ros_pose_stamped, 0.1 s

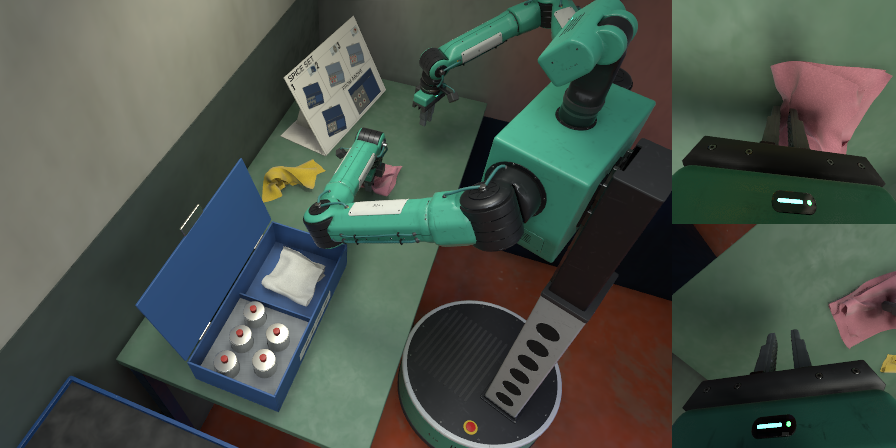R 528 -237 997, -1 0 -100, 1 100 0, 20. L 555 7 865, 3 -9 -100, 34 -94 9, 11. Base. Camera -140 946 2135, 42 -46 -78, -75 -66 -1
right_pose: {position: {x: 0.5284, y: -0.2368, z: 0.9974}, orientation: {x: -0.003, y: -1.000, z: -0.002, w: 0.003}}
right_gripper: {position: 0.0201}
left_pose: {position: {x: 0.5552, y: 0.0075, z: 0.8646}, orientation: {x: 0.984, y: 0.171, z: 0.007, w: 0.045}}
left_gripper: {position: 0.0113}
base: {forward: 0.0000, left: 0.0000, turn_left: 0.000}

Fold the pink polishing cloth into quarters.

right_pose: {position: {x: 0.5286, y: -0.2366, z: 0.9973}, orientation: {x: -0.003, y: -1.000, z: -0.002, w: 0.003}}
left_pose: {position: {x: 0.5555, y: 0.0054, z: 0.8716}, orientation: {x: 0.985, y: 0.171, z: 0.007, w: 0.031}}
left_gripper: {position: 0.0071}
